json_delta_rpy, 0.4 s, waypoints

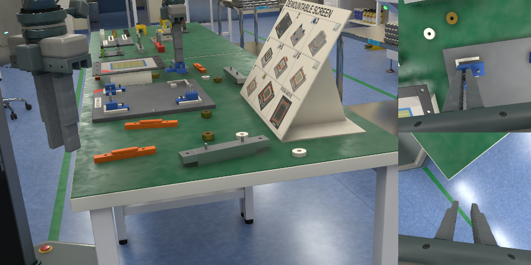R 481 -449 129, 0 0 -100, 94 -33 0, 26. L 411 378 97, -1 1 -100, 44 -90 -1, 6. Base. Camera 896 -1096 385, -27 90 -33, 96 26 -7

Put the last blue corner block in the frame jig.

{"right": {"position": {"x": 0.0, "y": 0.3, "z": 0.5}, "rotation": {"roll": -0.1, "pitch": 0.3, "yaw": 0.0}}, "left": {"position": {"x": -1.5, "y": -2.6, "z": -21.8}, "rotation": {"roll": -0.3, "pitch": 0.0, "yaw": -0.5}, "grip": 0.00}}
